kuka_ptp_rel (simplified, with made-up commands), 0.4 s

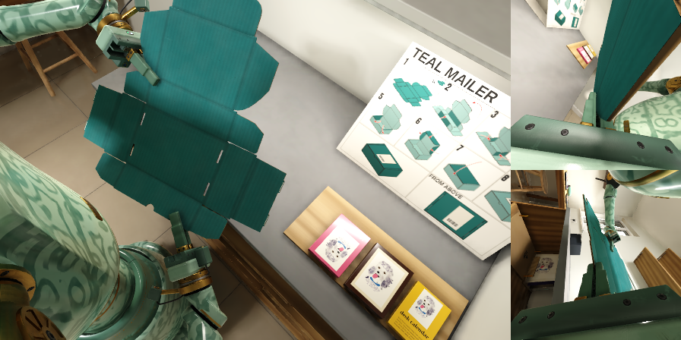R joints -1 46 -59 97 -7 58 64, 256 -84 53, 40 88 25, -40 -7 91, 3. L joints 29 51 -34 106 143 -73 170, 405 134 201, -3 -96 -28, -73 -17 66, 3. Torso joints 385. Base. Camera 205 -338 675, 37 31 -88, 70 -71 4

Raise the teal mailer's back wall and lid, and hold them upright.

R: PTP_REL {A1 -6.43, A2 6.87, A3 3.71, A4 17.68, A5 21.60, A6 -28.33, A7 12.34}
R: GRIP(0.0)
L: PTP_REL {A1 2.21, A2 -3.26, A3 -1.39, A4 -3.41, A5 -3.80, A6 -2.50, A7 -4.59}
L: GRIP(0.0)
